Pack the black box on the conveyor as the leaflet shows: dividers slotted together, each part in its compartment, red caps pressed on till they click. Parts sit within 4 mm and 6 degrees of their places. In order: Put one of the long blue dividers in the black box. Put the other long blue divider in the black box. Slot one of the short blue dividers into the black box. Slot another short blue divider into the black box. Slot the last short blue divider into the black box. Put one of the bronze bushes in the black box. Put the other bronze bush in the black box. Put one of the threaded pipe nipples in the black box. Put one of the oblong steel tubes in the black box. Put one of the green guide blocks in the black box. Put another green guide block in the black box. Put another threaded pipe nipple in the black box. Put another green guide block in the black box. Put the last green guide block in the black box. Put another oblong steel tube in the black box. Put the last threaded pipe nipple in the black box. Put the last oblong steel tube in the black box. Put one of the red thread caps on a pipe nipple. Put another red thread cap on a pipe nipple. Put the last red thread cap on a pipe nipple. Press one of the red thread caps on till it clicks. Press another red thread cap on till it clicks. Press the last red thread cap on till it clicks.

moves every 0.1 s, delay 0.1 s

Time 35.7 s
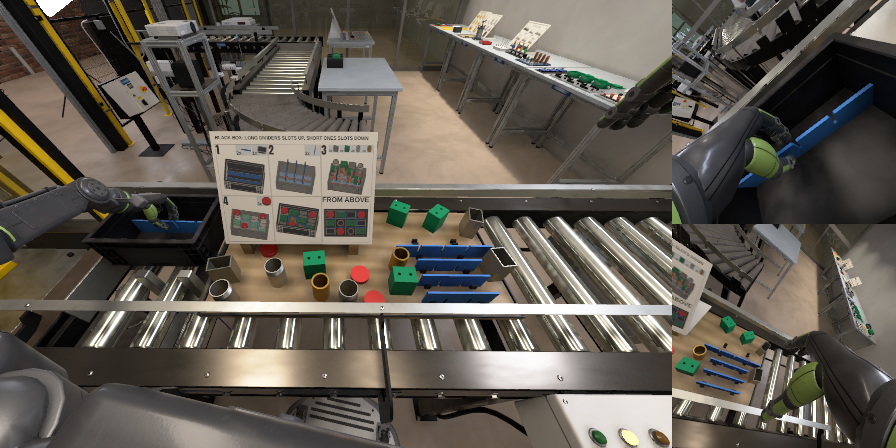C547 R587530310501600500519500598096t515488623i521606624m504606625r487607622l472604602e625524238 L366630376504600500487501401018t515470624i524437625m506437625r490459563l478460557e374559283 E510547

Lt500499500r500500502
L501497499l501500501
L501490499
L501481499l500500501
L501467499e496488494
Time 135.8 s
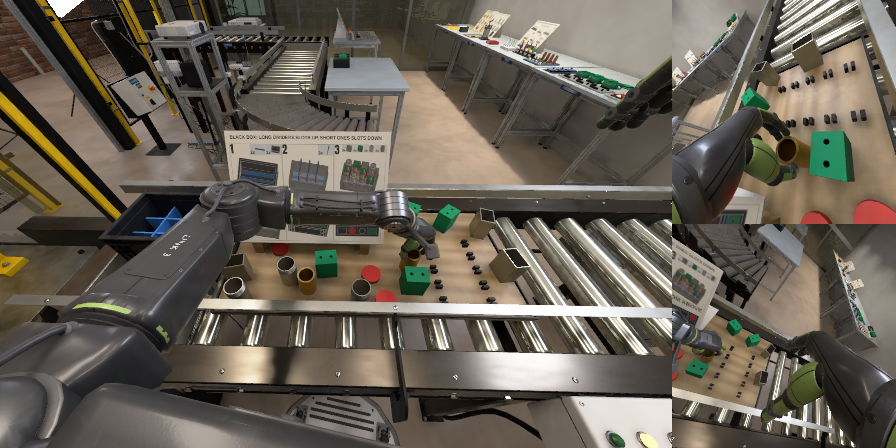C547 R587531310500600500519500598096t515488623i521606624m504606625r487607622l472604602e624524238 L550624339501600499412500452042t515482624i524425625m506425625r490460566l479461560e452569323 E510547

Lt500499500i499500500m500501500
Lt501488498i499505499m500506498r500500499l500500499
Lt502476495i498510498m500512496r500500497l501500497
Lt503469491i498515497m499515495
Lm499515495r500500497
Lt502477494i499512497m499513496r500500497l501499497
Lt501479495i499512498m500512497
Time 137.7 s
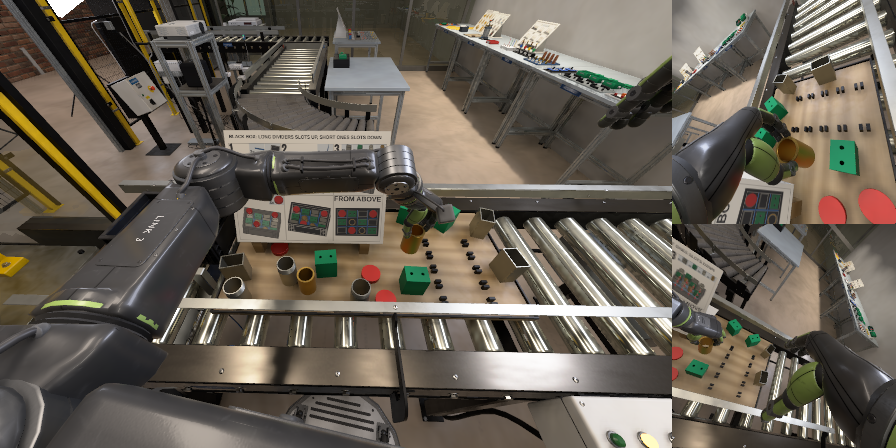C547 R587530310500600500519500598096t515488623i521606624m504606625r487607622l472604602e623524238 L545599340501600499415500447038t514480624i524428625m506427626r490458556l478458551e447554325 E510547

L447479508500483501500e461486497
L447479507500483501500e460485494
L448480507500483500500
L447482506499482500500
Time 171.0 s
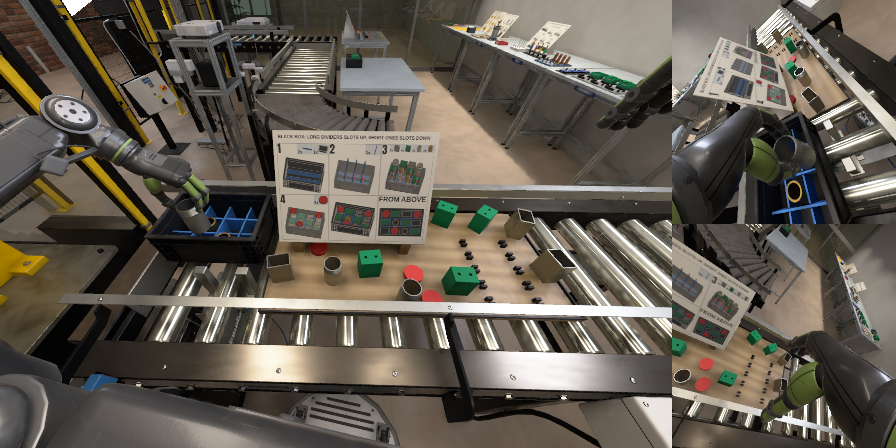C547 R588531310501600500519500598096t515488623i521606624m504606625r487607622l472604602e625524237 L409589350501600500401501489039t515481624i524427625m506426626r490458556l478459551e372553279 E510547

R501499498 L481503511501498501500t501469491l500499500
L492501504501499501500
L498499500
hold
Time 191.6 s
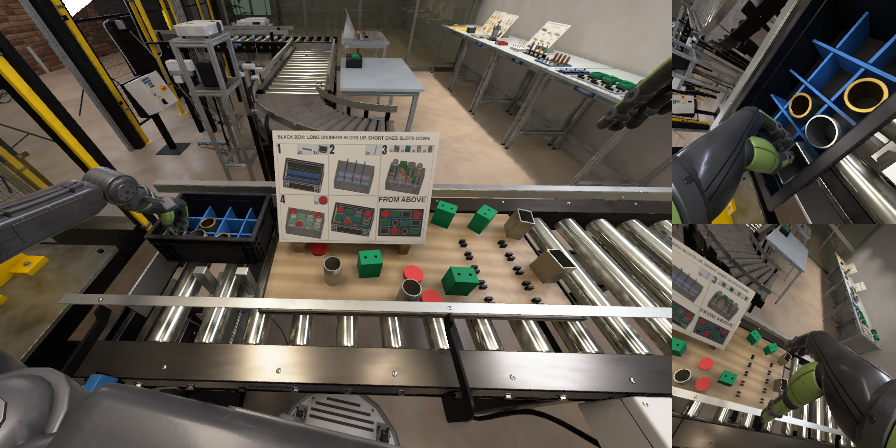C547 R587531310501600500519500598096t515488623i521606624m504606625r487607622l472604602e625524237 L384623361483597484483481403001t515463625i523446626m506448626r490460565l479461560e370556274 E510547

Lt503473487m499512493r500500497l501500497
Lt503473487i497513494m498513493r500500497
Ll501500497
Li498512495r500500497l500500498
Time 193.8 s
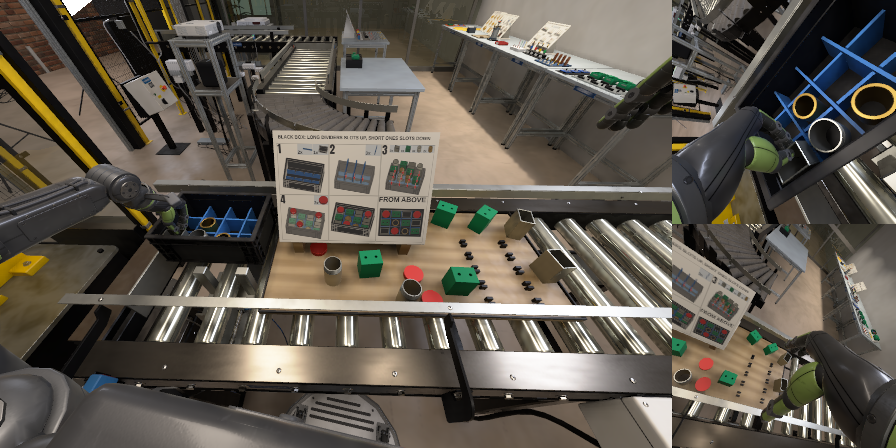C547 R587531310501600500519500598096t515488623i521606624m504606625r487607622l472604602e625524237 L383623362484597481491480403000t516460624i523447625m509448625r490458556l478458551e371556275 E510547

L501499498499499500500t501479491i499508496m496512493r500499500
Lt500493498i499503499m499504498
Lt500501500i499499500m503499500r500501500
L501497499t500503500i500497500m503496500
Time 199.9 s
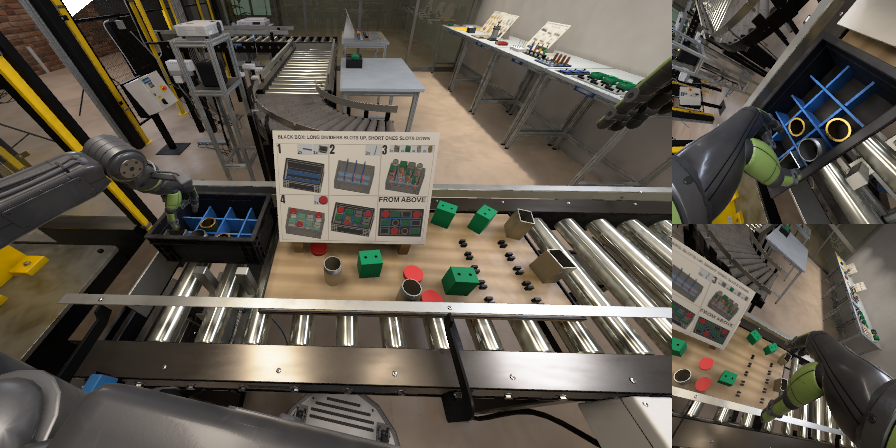C547 R587531310501600500519500598096t515488623i521606624m504606625r487607622l472604602e625524238 L401606357483597483491481402041t515490625i515413625m506456574r490460566l479461559e370555275 E510547

L554495486t500497500i500504500m499500500r500500499l501500500
L554495487501501500500t501486499i501514499m500500498r500500498l500500498
L555496486501502500500t500506500i500495500m500500501r500500501l500500501
L554495486502502499500i500495500
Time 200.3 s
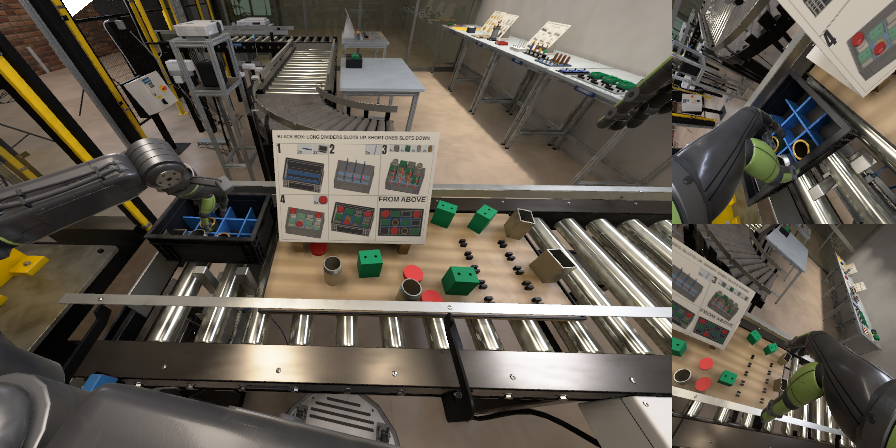C547 R587531310500600500519500598096t515488623i521606624m504606625r487607622l472604602e624523237 L421604352482597485489483402030t515484624i515422625m506456573r490460565l479461559e374554283 E510547

L553495486502502499500
L553495485501502500500e524499534
L554495485501502500500e530496537
L554495486502501500500
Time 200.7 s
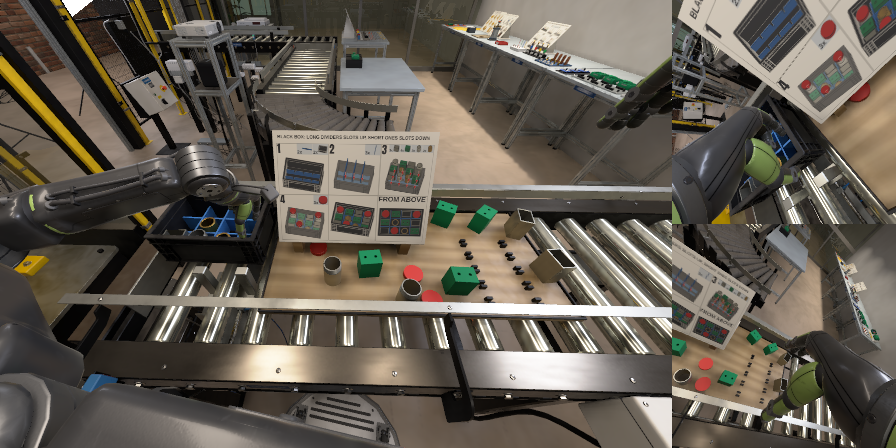C547 R587531310501600500519500598096t515488623i521606624m504606625r487607622l472604602e624523237 L447602345482598488486486402037t515489624i515418625m506456574r490460566l478461560e382555295 E510547

L554496486502501500500
L554495486502502500500
L553496486
L553496486502502500500e552496530
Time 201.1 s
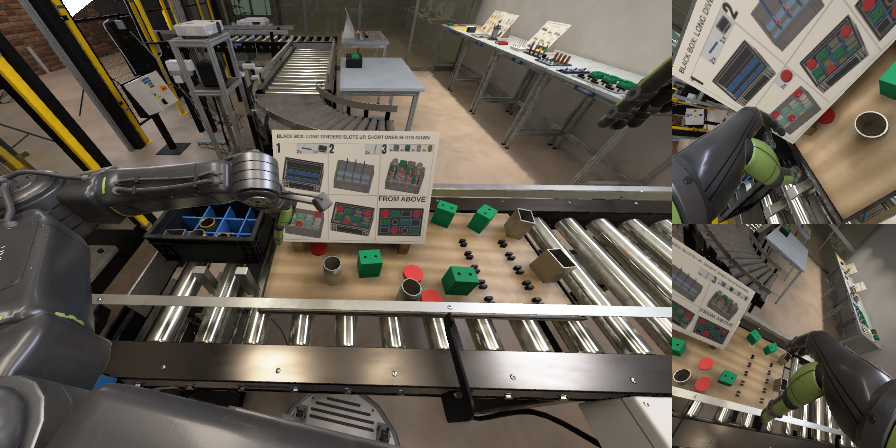C547 R587530310500600500519500598096t515488623i521606624m504606625r487607622l472604602e624523237 L470600339482598492484489402037t515489624i515418625m506456574r490460566l478461560e398554311 E510547

L553496486502502500500
L553495485502502500500
L552495486e557486516
L551495486502501500500e554480512
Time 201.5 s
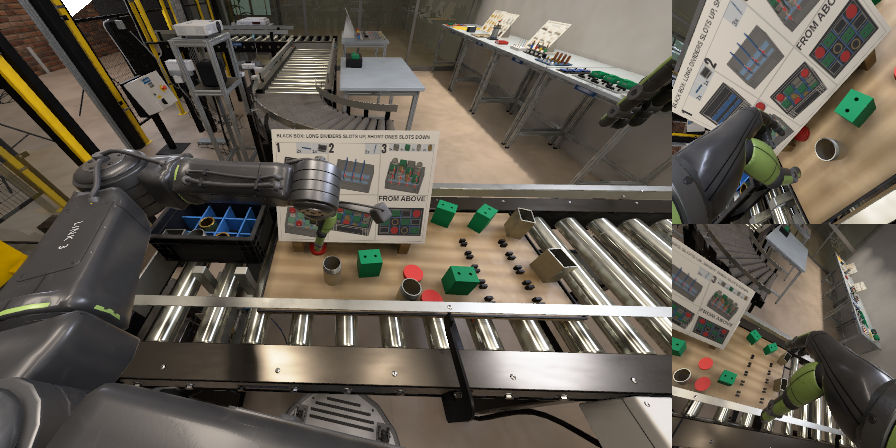C547 R587530310500600500519500598096t515488623i521606624m504606625r487607622l472604602e624523237 L493599333481598494482491402037t515489624i515418625m506456574r490460566l478461560e421553322 E510547

Re500501501 L545496488502501500500e550477507
L534497491502501500500e538484502
L521498493501501500500e525494500
L509497496e511498500
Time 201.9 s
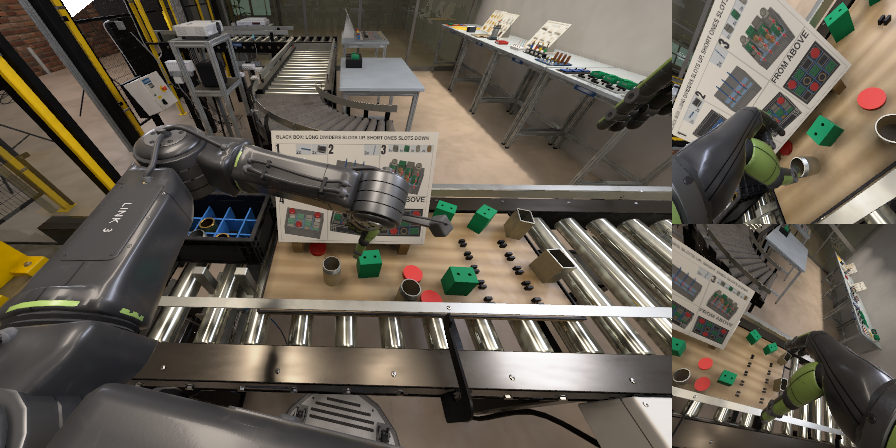C547 R587531310500600500519500598096t515488623i521606624m504606625r487607622l472604602e623524237 L512598328480598497480493402037t515489624i515418625m506456574r490460566l478461560e442545324 E510547

hold
L498499500
hold
hold
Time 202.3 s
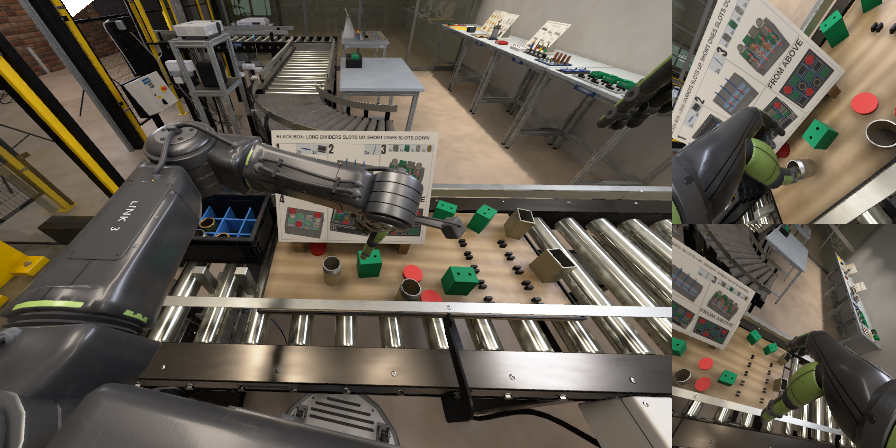C547 R587531310500600500519500598096t515488623i521606624m504606625r487607622l472604602e624523237 L515598328481598497480493402037t515489624i515418625m506456574r490460566l478461560e445545324 E510547

hold
L498499499
hold
L497500500
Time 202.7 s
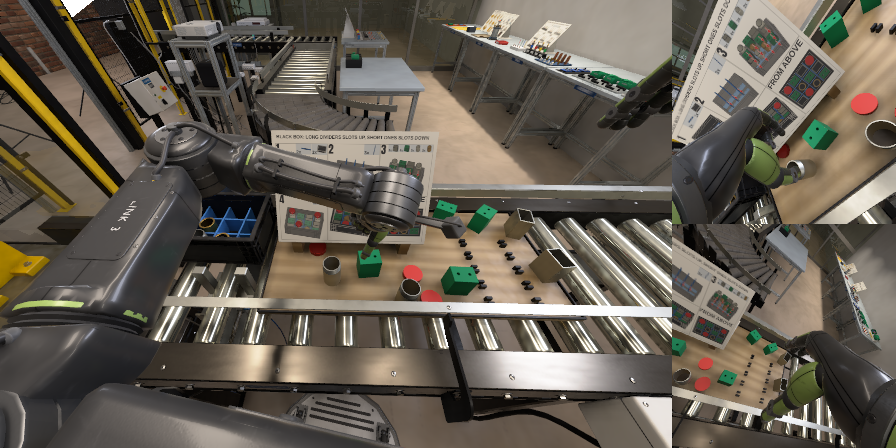C547 R587531310500600500519500598096t515488623i521606624m504606625r487607622l472604602e624524237 L515598328481598497480493402037t515489624i515418625m506456574r490460566l478461560e445545324 E510547

hold
hold
hold
B501497497
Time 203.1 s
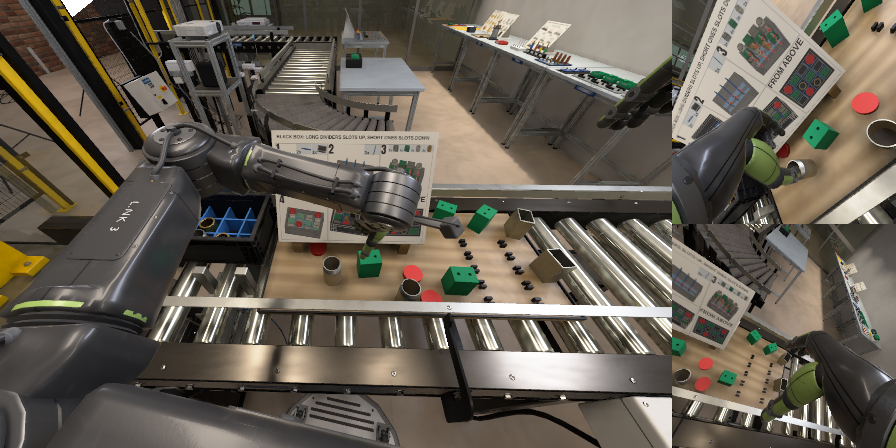C547 R587531310500600500519500598096t515488623i521606624m504606625r487607622l472604602e624524237 L515598328481598497480493402037t515489624i515418625m506456574r490460566l478461560e444545324 E510547

B503488488
B506475475
B509464464
L507499498 B511455455
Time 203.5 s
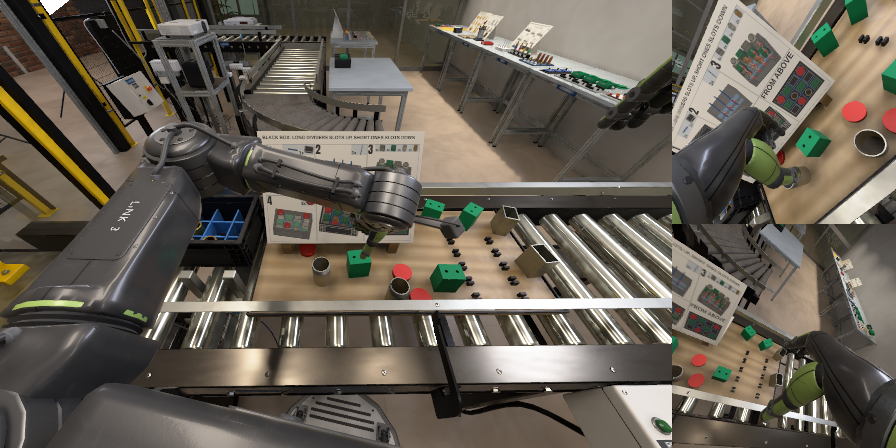C547 R588530310501600500519500598096t515488623i521606624m504606625r487607622l472604602e625524239 L516598328482598497479493402037t515489624i515418625m506456574r490460566l478461560e444545324 E510547

B512450450
B512449449
B511454455
B509461462
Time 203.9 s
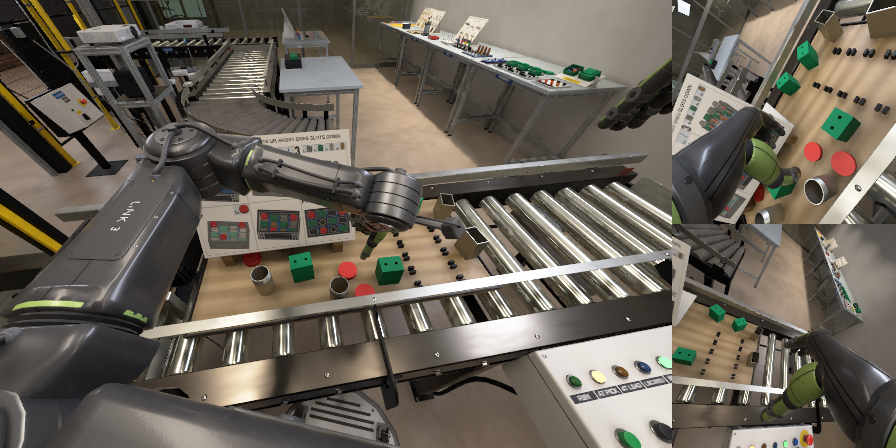C547 R587531310500600500519500598096t515488623i521606624m504606625r487607622l472604602e623524237 L515598328480598497479493402037t515489624i515418625m506456574r490460566l478461560e444545324 E510547

B506473473
B503486485
hold
hold
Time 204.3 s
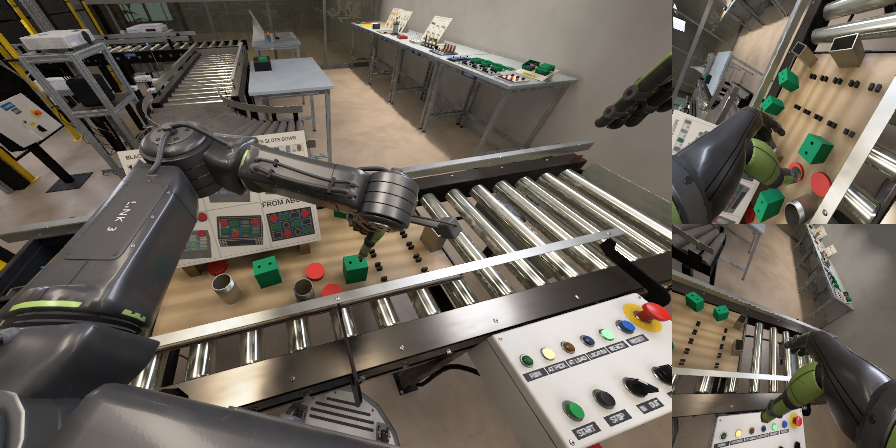C547 R586531310500600500519500598096t515488623i521606624m504606625r487607622l472604602e621523238 L513598328480598497480493402037t515489624i515418625m506456574r490460566l478461560e441545325 E510547

hold
hold
hold
hold
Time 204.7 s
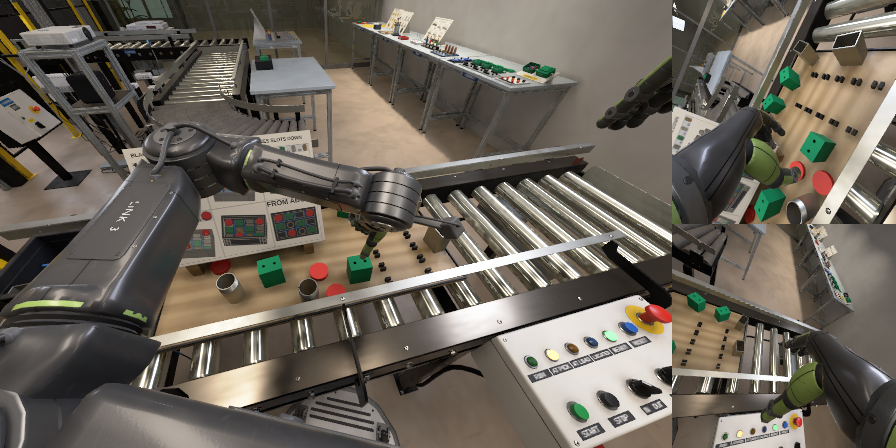C547 R587530310501600500519500598096t515488623i521606624m504606625r487607622l472604602e625523237 L515598328481598497479493402037t515489624i515418625m506456574r490460566l478461560e446545324 E510547

hold
hold
R496498499 L497499500
L498501506
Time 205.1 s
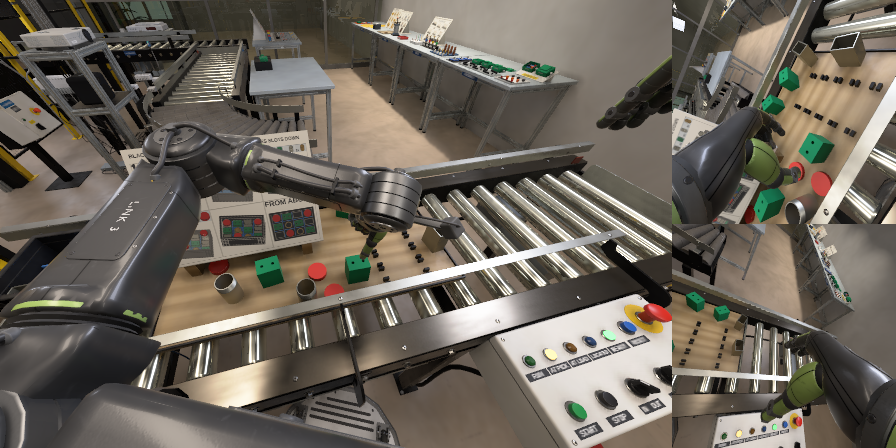C547 R587531310500600500519500598096t515488623i521606624m504606625r487607622l472604602e623523237 L514598328481598497480493402037t515489624i515418625m506456574r490460566l478461560e444545324 E510547

L498503515501501500500
L496506528
L494508539501501500500
L492510546502502500500
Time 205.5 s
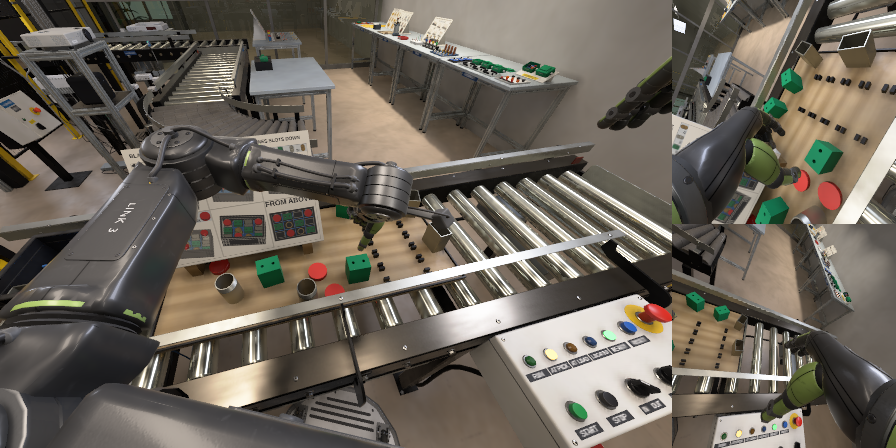C547 R587531310500600500519500598096t515488623i521606624m504606625r487607622l472604602e624524237 L514600337480598498479494403037t515489624i515418625m506456574r490460566l478461560e442546325 E510547

L491511549e491507500
L492511549502502499500e495505500
L493510549503502499500
L493510549503502500500
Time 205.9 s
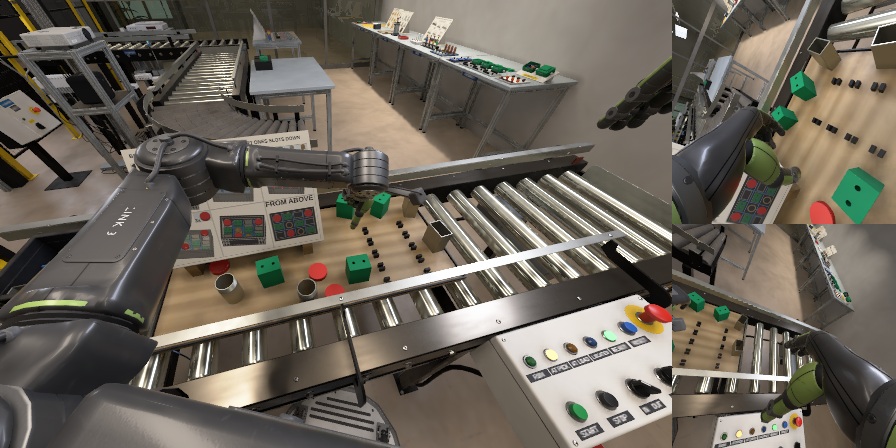C547 R587531310500600500519500598096t515488623i521606624m504606625r487607622l472604602e624524237 L512605358481598500476495403037t515489624i515418625m506456574r490460566l478461560e439549324 E510547

L493510549503502500500
L493511549
L493511548503501499500e513508501
L493511545503502499500
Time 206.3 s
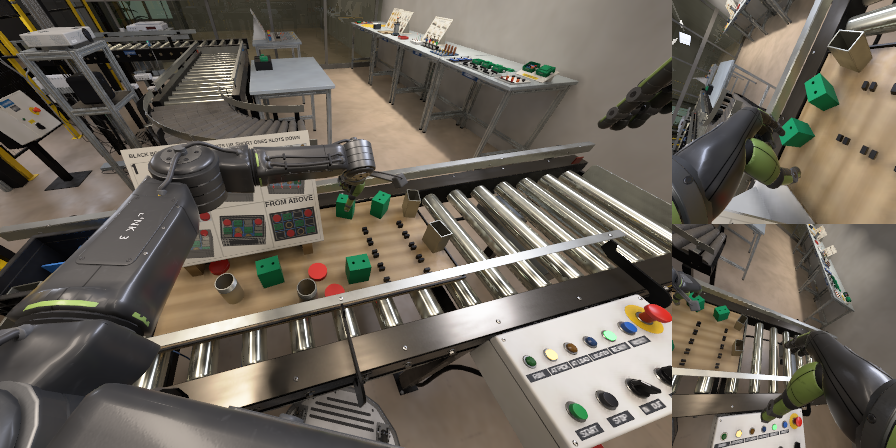C547 R587531310500600500519500598096t515488623i521606624m504606625r487607622l472604602e624524237 L509611380480598503474498403037t515489624i515418625m506456574r490460566l478461560e441553325 E510547

L494510540
L496509528502501499500
L498507516
L499503506
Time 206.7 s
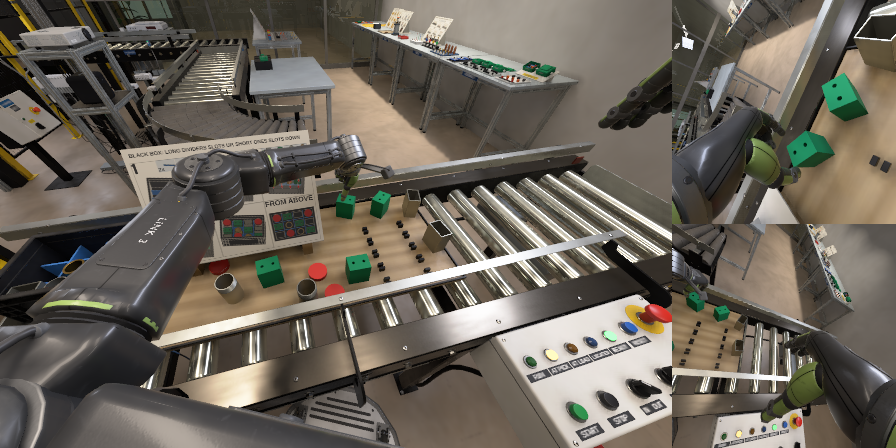C547 R587531309500600500519500598096t515488623i521606624m504606625r487607622l472604602e624524237 L508616394481598505473500404037t515489624i515418625m506456574r490460566l478461560e447557324 E510547

hold
hold
hold
L500504497500500500500
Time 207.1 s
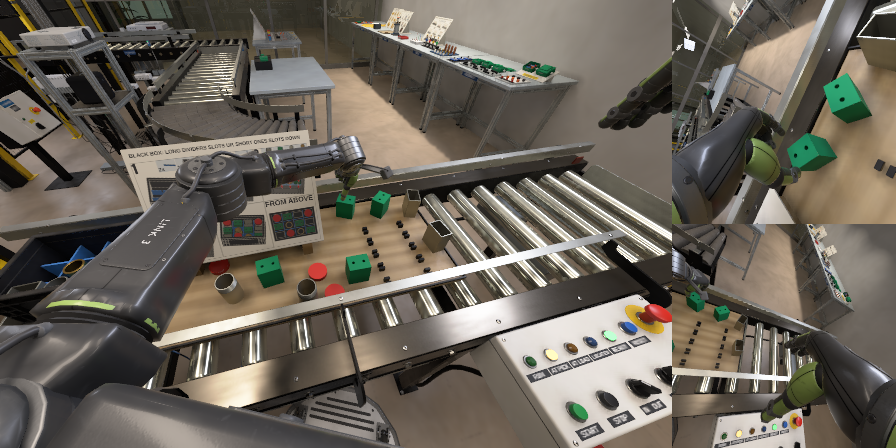C547 R587530309500600500519500598096t515488623i521606624m504606625r487607622l472604602e624524237 L508616396482598506473501404037t515489624i515418625m506456574r490460566l478461560e448558324 E510547

L501510496
L501515496499500500500
L501517497
L500513498
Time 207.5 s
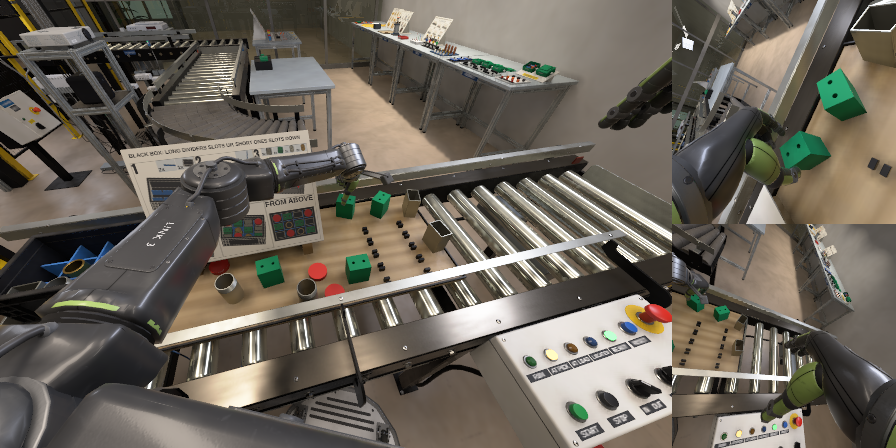C547 R587531309500600500519500598096t515488623i521606624m504606625r487607622l472604602e624524237 L508621395481598505473500404037t515489624i515418625m506456574r490460566l478461560e448560324 E510547

L499507498
L498502499
hold
hold
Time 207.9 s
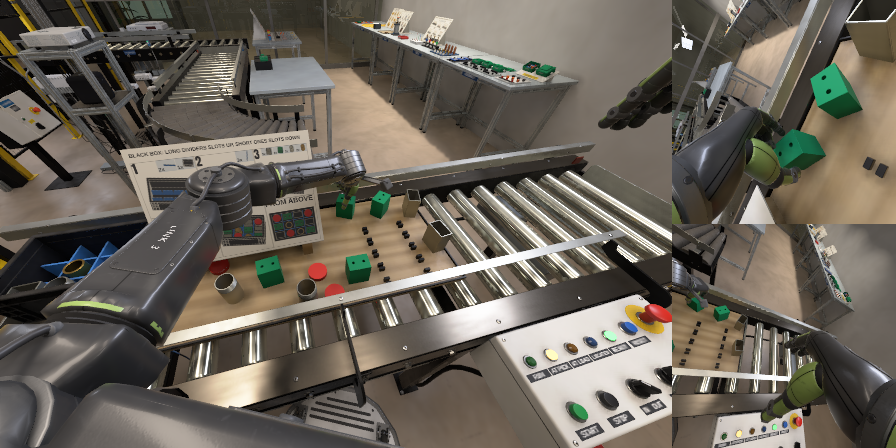C547 R587531309500600500519500598096t515488623i521606624m504606625r487607622l472604602e624524237 L508625394481598505473500404037t515489624i515418625m506456574r490460566l478461560e449562324 E510547

Lt500494500i500505500
hold
Li500505500
Lt500496500i500505500
L499498499t500497500i500505500
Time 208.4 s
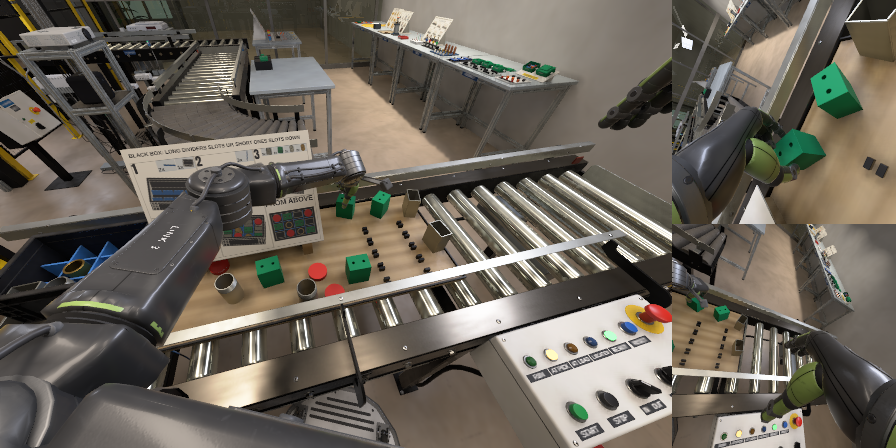C547 R587531309500600500519500598096t515488623i521606624m504606625r487607622l472604602e624524237 L508625395481598505473500404028t515483624i515423625m506456574r490460566l478461560e449562324 E510547

Lt500497500i500501500
Lt500496500i500499500
Li500505499
Lt500488498i501514498m500500497r500500497l500500498
Lt501481496i502522496l501500497
Lt501479495i502521495m500500497
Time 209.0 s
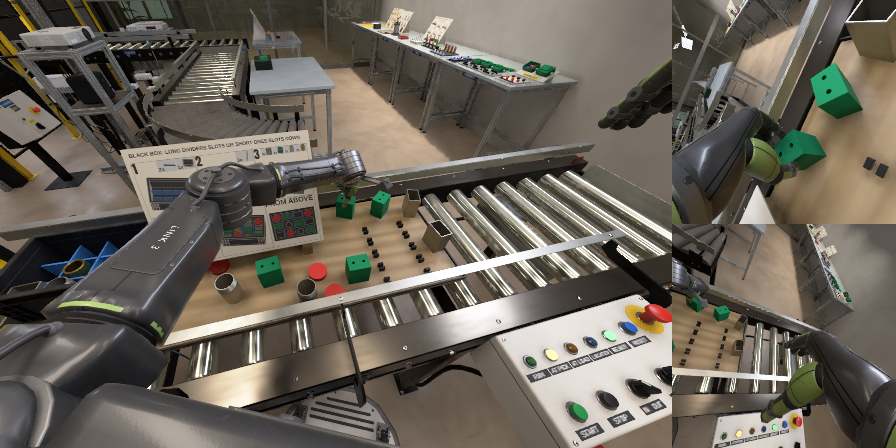C547 R587531309500600500519500598096t515488623i521606624m504606625r487607622l472604602e624524237 L508625395481598505473500404024t515480624i515426625m506456573r490460565l478461559e449562324 E510547

Lt502478495i503522495m500500497r500500497l501499497
Lt501477494m500500497
Lm500500497r500500497l500500498
Lm500500497r500500497l500500498
hold
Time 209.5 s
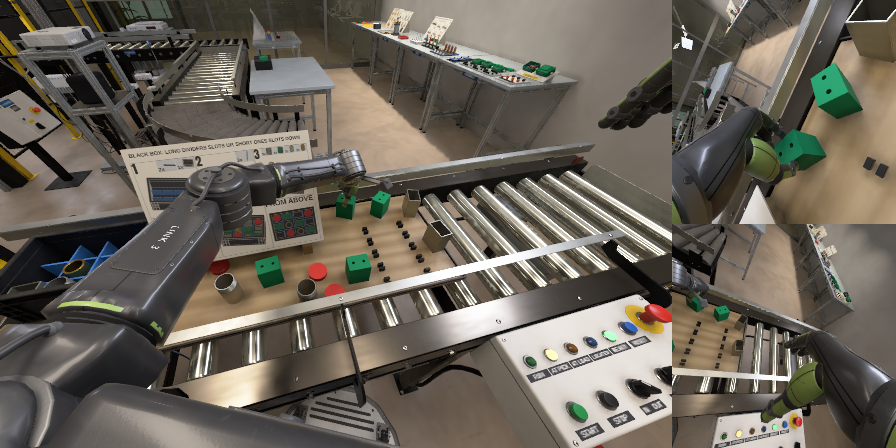C547 R587531309500600500519500598096t515488623i521606624m504606625r487607622l472604602e624524237 L509625395481598505473500404023t515480624i515427626m506456568r490460561l479460555e449562324 E510547

L499497499t501479495m500500497r500499497l500499498
L499493499
L499482499t502479495m500500497l500499498
L499470499m500499498r499499498e500482502
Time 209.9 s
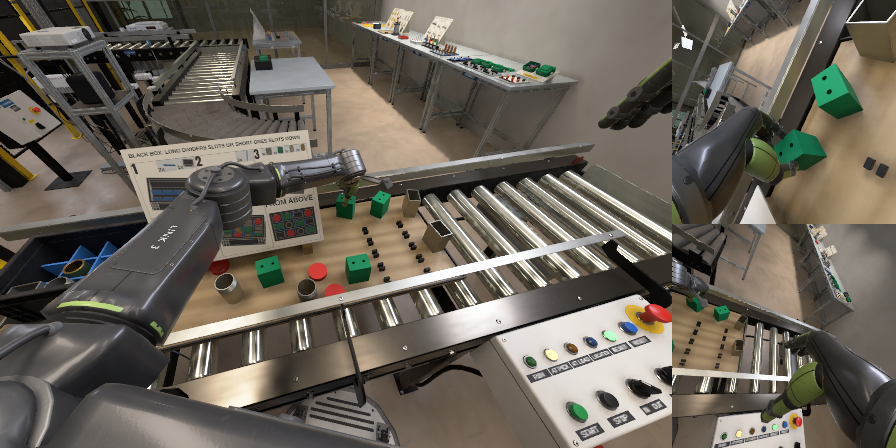C547 R587531309500600500519500598096t515488623i521606624m504606625r487607622l472604602e624524237 L509624394481598505473499404023t515479624i516426626m506456565r491459558l479459553e449562324 E510547

L499457498500499500500
L499450495498499500500
L501453486495498501500
L502461475492497502500
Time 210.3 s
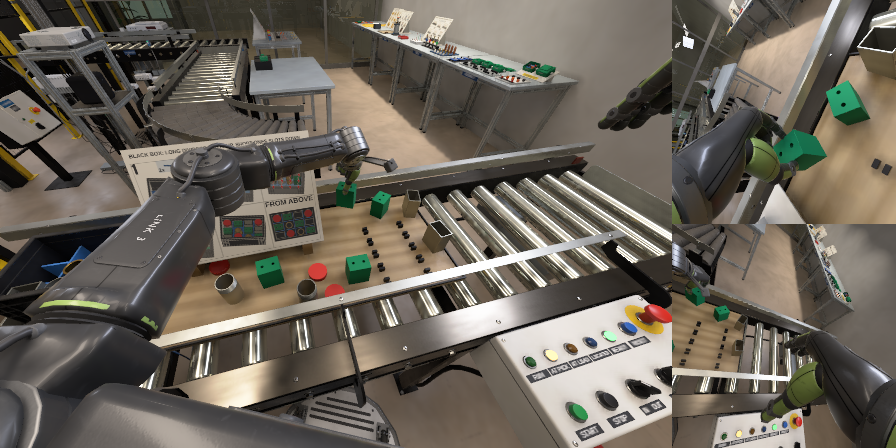C547 R587531309500600500519500598096t515488623i521606624m504606625r487607622l472604602e624524237 L509608394481598504473499404024t516479624i516426626m506455563r490458556l478459551e447553324 E510547

L504470462488496503500
L505476454485495504500e507483498
L506480449483495504500e510483498
L506480448483495504500
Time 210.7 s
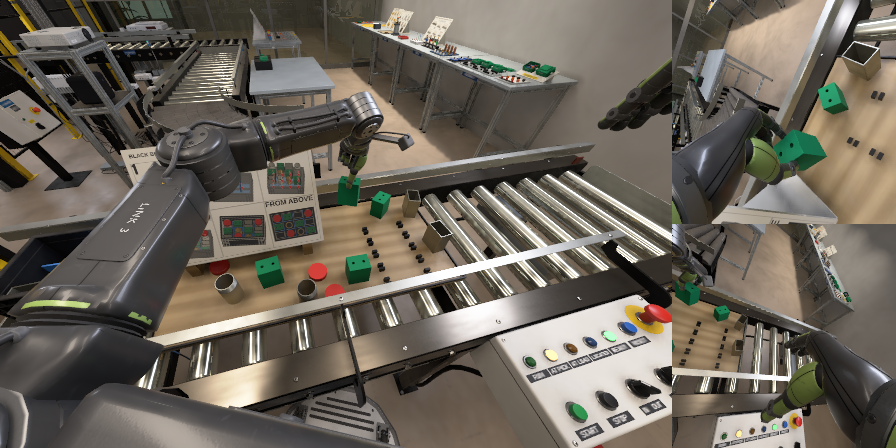C547 R587531309500600500519500598096t515488623i521606624m504606625r487607622l472604602e624524237 L510596382478597490478485404024t516479624i516426626m506455563r490458556l478459551e448545324 E510547

L506481450483495504500
L505483454484495504500
L503488465488496503500
L502492477492498502500
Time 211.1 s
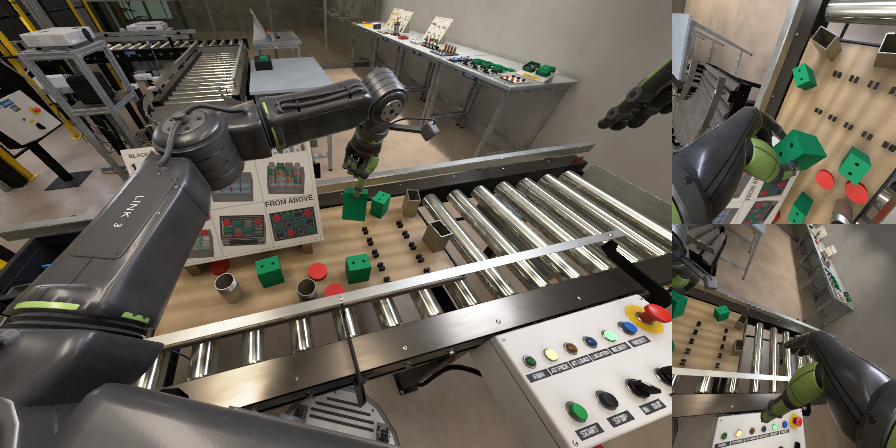C547 R587531309500600500519500598096t515488623i521606624m504606625r487607622l472604602e624524237 L512586358473589464487459410024t516479624i516426626m506455563r490458556l478459551e451540323 E510547

L500495488495499501500
L499498495
hold
hold
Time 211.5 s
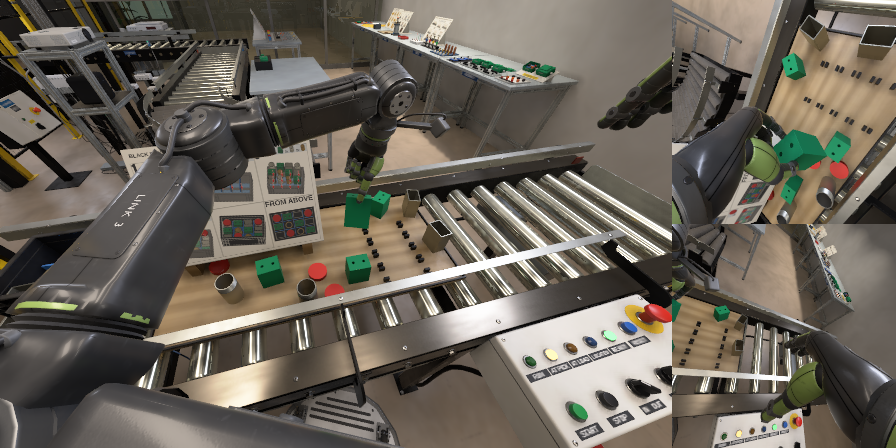C547 R587531310500600500519500598096t515488623i521606624m504606625r487607622l472604602e624524237 L513584351472586457489453413024t516479624i516426626m506455563r490458556l478459551e452540323 E510547

B500500501
B500500510
B500501527
B500502545
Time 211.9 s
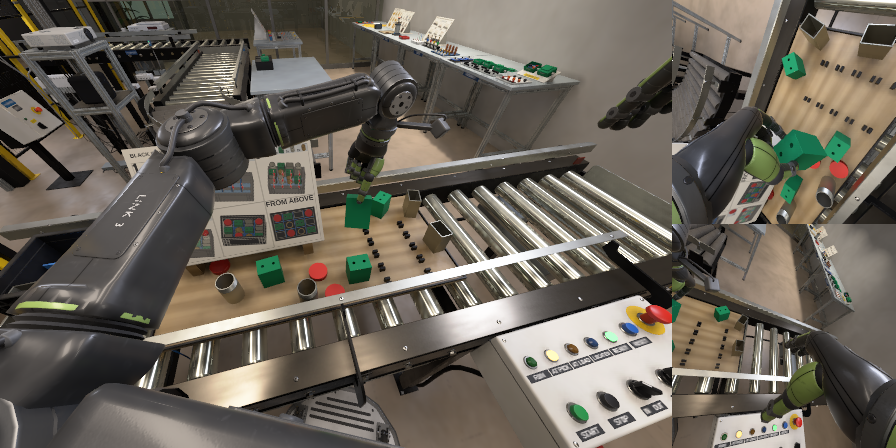C547 R587531309500600500519500598096t515488623i521606624m504606625r487607622l472604602e623524237 L513584351472586457489452413024t516479624i516426626m506455563r490458556l478459551e452540323 E510547

B500503556
B500503560
B500503556
B500502545
